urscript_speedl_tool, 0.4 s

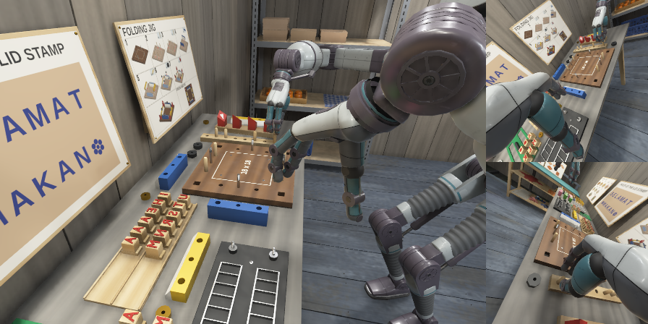R 129 402 960, -3 100 -6, -44 -7 -89, 20, tips 21 38 153, 34 78 155, 9 78 154. L 125 267 380, 0 100 0, 63 0 -78, 119, tips 22 14 152, 30 -130 154, 6 -130 154. Camera 479, 1 50 87, 100 -1 0

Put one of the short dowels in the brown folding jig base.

speedl(in_tool([-0.002, -0.002, 0.049, -0.03, -0.01, 0.00]), a=5) # right
rq_move(212) # right
set_thumb([0.000, 0.000, 0.000]) # right
set_index([0.000, 0.000, 0.000]) # right
set_middle([0.000, 0.000, 0.000]) # right
speedl(in_tool([0.000, 0.000, 0.000, 0.00, 0.00, 0.00]), a=5) # left
rq_move(0) # left
set_thumb([0.000, 0.000, 0.000]) # left
set_index([0.000, 0.000, 0.000]) # left
set_middle([0.000, 0.000, 0.000]) # left
